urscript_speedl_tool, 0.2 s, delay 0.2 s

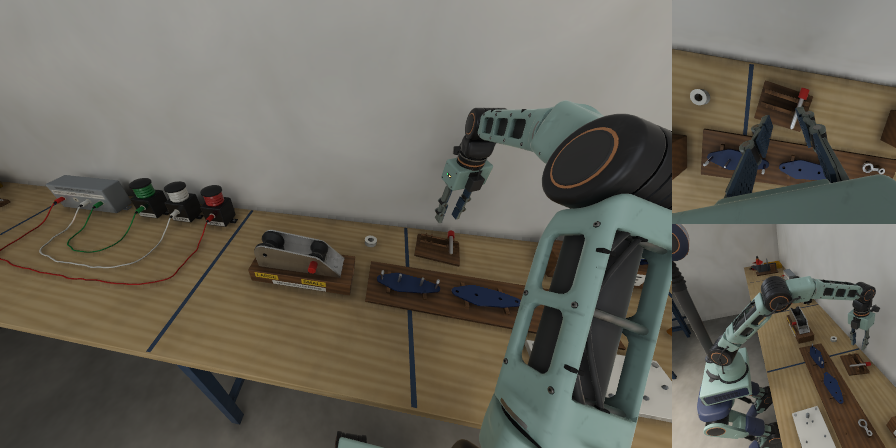R 339 459 607, 4 99 15, 97 -7 23, 44. Base. Camera 615, 0 64 77, 100 0 0

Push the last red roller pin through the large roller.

speedl(in_tool([0.020, 0.075, 0.070, -0.08, 0.10, 0.69]), a=5)
rq_move(174)
set_base([0.000, 0.000, 0.00])
